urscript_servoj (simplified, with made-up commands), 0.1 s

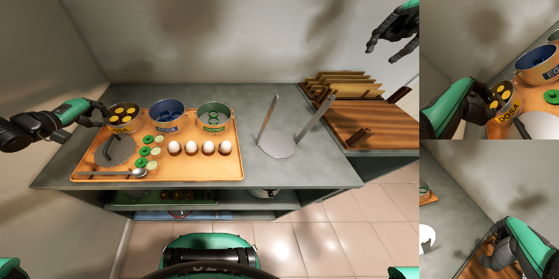R joints 105 73 -66 80 91 -82 -7, 556 -447 1100, 0 0 -100, 97 26 0, 29, tips 15 16 124, 15 77 125, 6 43 74, -10 40 66, -22 39 59. L joints 115 101 -121 120 51 -16 31, 519 374 898, 45 -9 -89, -86 20 -46, 15, tips 15 -32 125, 24 -62 125, 6 -61 125, -10 -40 66, -21 -39 59. Torso joints 203. Base. Head 0 42. Camera 156 0 1244, 62 0 -79, 0 -100 0
right: servoj([1.8287, 1.2753, -1.1469, 1.4041, 1.5942, -1.4324, -0.1305])
right: rq_move(177)
right: set_thumb([0.015, 0.016, 0.124])
right: set_index([0.015, 0.077, 0.125])
right: set_middle([0.006, 0.043, 0.074])
right: set_ring([-0.010, 0.040, 0.066])
right: set_little([-0.022, 0.039, 0.059])
left: servoj([2.0150, 1.7619, -2.1048, 2.0879, 0.8948, -0.2726, 0.5349])
left: rq_move(215)
left: set_thumb([0.015, -0.032, 0.125])
left: set_index([0.024, -0.062, 0.125])
left: set_middle([0.006, -0.061, 0.125])
left: set_ring([-0.010, -0.040, 0.066])
left: set_little([-0.021, -0.039, 0.059])
set_torso([0.203])
set_base([0.000, 0.000, 0.0000])
set_head([-0.0008, 0.7317])

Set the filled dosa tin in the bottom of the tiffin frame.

right: set_middle([0.006, 0.043, 0.075])
right: set_little([-0.021, 0.039, 0.059])
left: servoj([2.0303, 1.7527, -2.1438, 2.0797, 0.8301, -0.2566, 0.5921])
left: rq_move(217)
left: set_little([-0.021, -0.039, 0.060])
set_base([0.000, 0.000, 0.0001])
